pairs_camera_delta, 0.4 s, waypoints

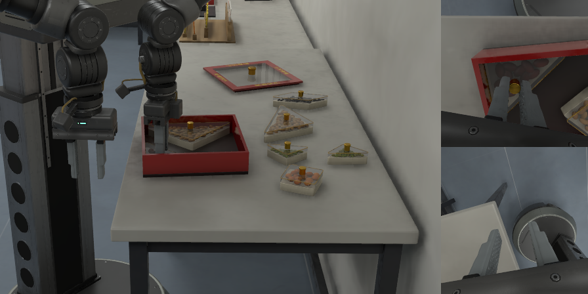R -250 45 1330, -2 92 40, -100 -3 2, 38. L -132 0 1583, -2 92 40, 20 -39 90, 15. Base. Camera 691, 2 -92 -40

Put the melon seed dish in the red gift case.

R: position x=+0 y=+0 z=+0 | L: position x=+0 y=+1 z=+0 rotation rx=+0.0 ry=+0.0 rz=+0.1 grip=+23 | base forward=+0 left=+0 turn_left=+0.0
